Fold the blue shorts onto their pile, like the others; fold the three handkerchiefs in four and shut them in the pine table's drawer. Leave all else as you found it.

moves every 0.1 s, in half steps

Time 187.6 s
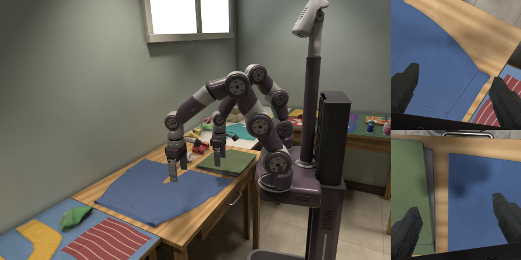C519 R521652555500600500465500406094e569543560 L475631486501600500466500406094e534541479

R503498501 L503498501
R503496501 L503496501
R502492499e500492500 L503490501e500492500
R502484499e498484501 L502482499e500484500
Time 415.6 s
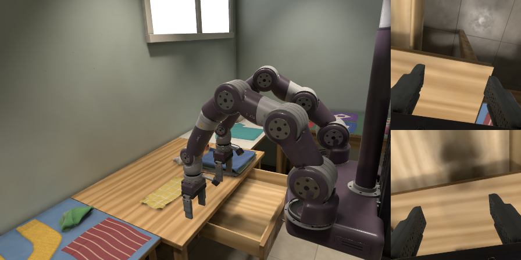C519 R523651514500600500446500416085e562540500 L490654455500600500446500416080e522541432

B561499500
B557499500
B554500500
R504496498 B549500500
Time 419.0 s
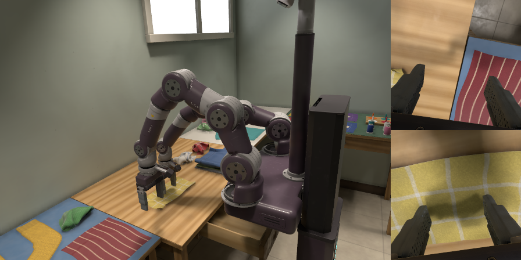C519 R455673530500600500443500418070e505568519 L449646461500600500446500416080e487532444

R502498504 L501496502
hold
R501500502 L503498501
hold
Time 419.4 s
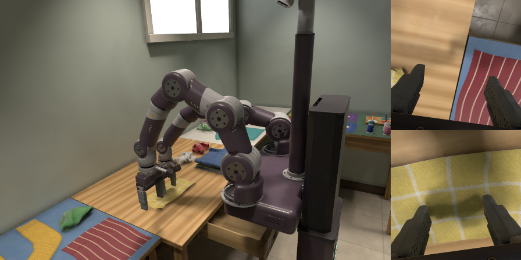C519 R455673530500600500443500418070e505568519 L449646461500600500446500416080e487532444

hold
R503502501 L503498501
R504508503
R504514503
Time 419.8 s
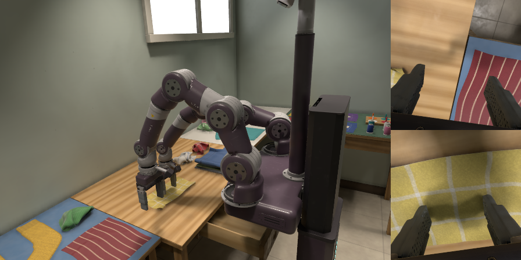C519 R455675531500600500443500418070e505569519 L449646461500600500446500416080e487532444

R502516504
R502514504
R503510501
R504508500
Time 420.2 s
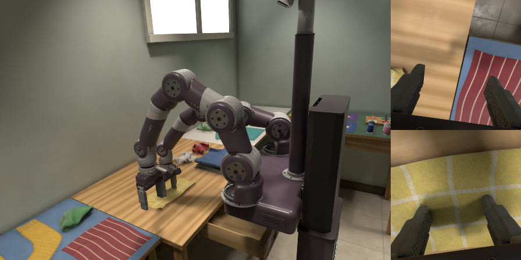C519 R455678531500600500443500418070e505572520 L449646461500600500446500416080e487532444

R502506499
R502504499
hold
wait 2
R503500501500500500490
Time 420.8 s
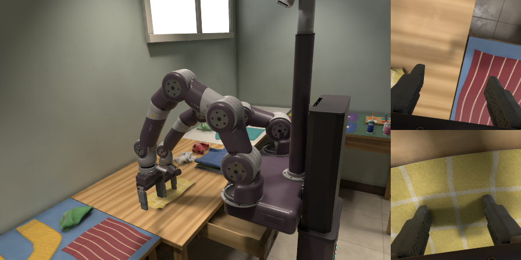C519 R455678531500600500443500418070e504572519 L449646461500600500446500416080e487532444

R503500501500500500490
hold
R502500499500500500503
R502500499500500500494
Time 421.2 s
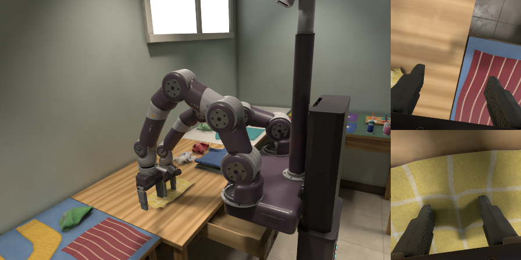C519 R455678531500600500443500418060e504573520 L449646461500600500446500416080e487532444

R503500501500500500490
hold
R503500501500500500503
R502500499500500500495
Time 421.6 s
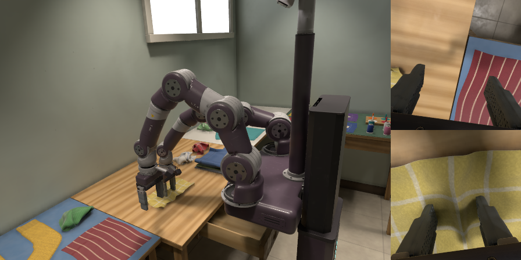C519 R455678531500600500443500418055e504573520 L449646461500600500446500416080e487532444

hold
hold
R504500500
R504500500500500500490
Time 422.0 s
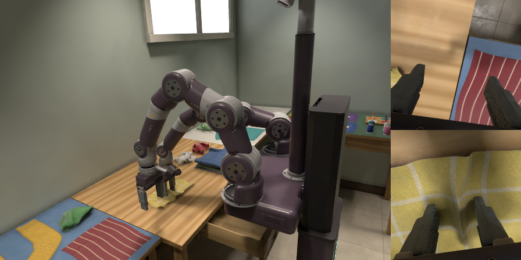C519 R455678531500600500443500418048e504573520 L449646461500600500446500416080e487532444

hold
R503500501500500500503
hold
R503500501500500500490
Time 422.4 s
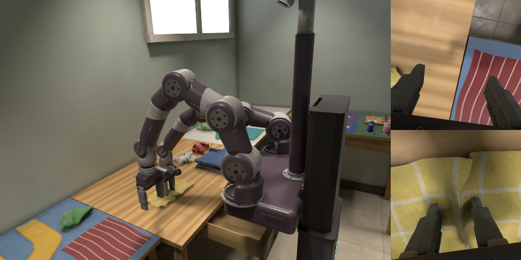C519 R455678531500600500443500418041e504572520 L449646461500600500446500416080e487532444

R502500499500500500490
R502500499500500500490
hold
hold
R503500501500500500503
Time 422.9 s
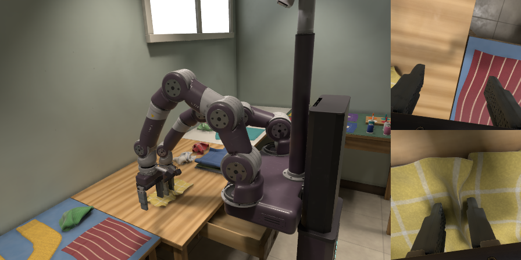C519 R455678531500600500443500418034e504573520 L449646461500600500446500416080e487532444

R503500501500500500494
R503500501500500500490
hold
R503500501500500500503
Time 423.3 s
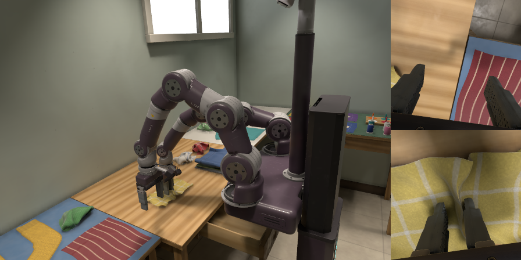C519 R455678531500600500443500418024e504573520 L449646461500600500446500416080e487532444

R502500499500500500494
hold
hold
hold
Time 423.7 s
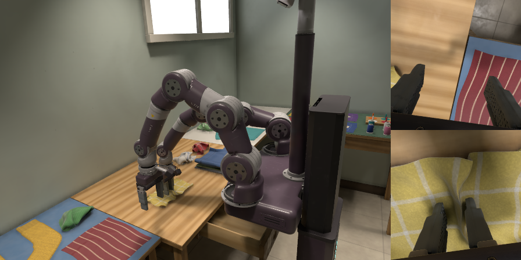C519 R455678531500600500443500418022e504573520 L449646461500600500446500416080e487532444

hold
hold
R504500500500500500492
hold
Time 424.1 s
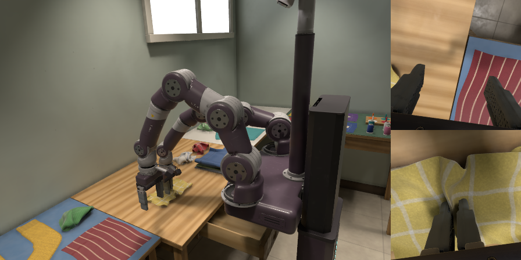C519 R455678531500600500443500418011e504573519 L449646461500600500446500416080e487532444

R503500501
R503500501500500500495
R503500501500500500495
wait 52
R504494500
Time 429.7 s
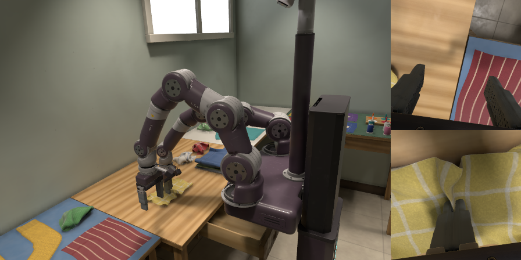C519 R455678531500600500443500418003e504573520 L449646461500600500446500416080e487532444

R504488500
R502480499
R502472499
R503468501
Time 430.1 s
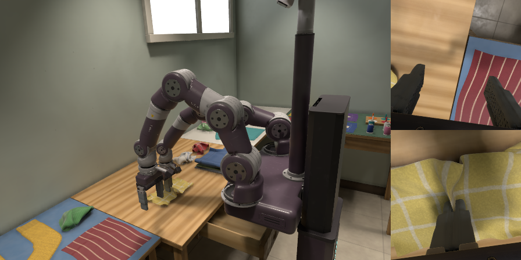C519 R455675531500600500443500418003e505569519 L449646461500600500446500416080e487532444

R503466501
R502464499
R502462499
R504460498
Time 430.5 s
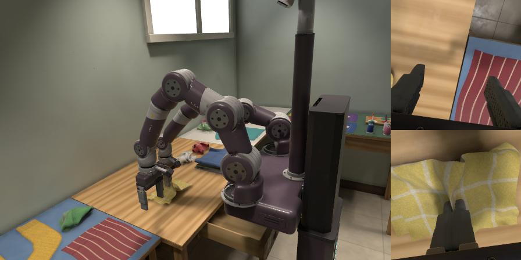C519 R455667531500600500443500418003e507564519 L449646461500600500446500416080e487532444

R506458499
R508456498
R509454496
R509450496
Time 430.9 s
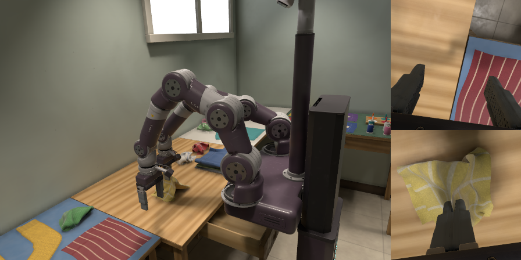C519 R456658530499600500443500418003e510557518 L449646461500600500446500416080e487532444

R509448496
R511452495
R509458496
R507468496
